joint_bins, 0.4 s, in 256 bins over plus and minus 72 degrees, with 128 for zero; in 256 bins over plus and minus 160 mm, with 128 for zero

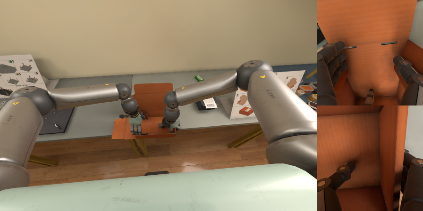R joints 83 22 -117 108 -65 -24 -94, 443 -100 21, 16 -4 -99, -3 -100 4, 57, tips 0 -37 143, 23 38 147, 0 38 146, -23 38 146. L joints 74 28 -100 99 -69 -14 -35, 463 86 29, 0 -10 -99, 97 -23 2, 91, tips 0 55 145, 23 -54 147, 0 -54 147, -23 -52 147. Torso joints 875. Base. Head -5 54. Camera 124 -5 712, 58 -5 -81, -8 -100 0

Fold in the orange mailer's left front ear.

128 128 128 128 128 128 128 86 128 128 128 128 128 128 128 128 128 128 128 128 127 121 128 124 127 127 131 186 128 128 127 128 128 128 128 128 128 128 128 129 128 128 128 128 128 128
